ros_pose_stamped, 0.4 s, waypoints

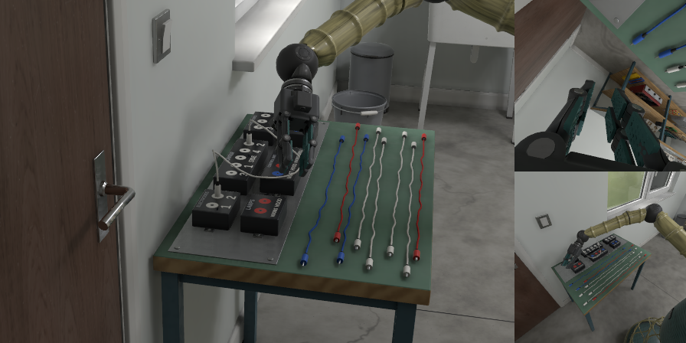R 844 147 198, -3 81 -58, -96 -19 -22, 28. Camera 845 1581 802, 5 -91 -40, -100 -6 2
pose: {position: {x: 0.8444, y: 0.1471, z: 0.1978}, orientation: {x: -0.718, y: 0.525, z: 0.282, w: 0.360}}
gripper: {position: 0.0278}

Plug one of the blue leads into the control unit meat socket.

pose: {position: {x: 0.8185, y: 0.1731, z: 0.1124}, orientation: {x: -0.552, y: 0.601, z: 0.382, w: 0.434}}
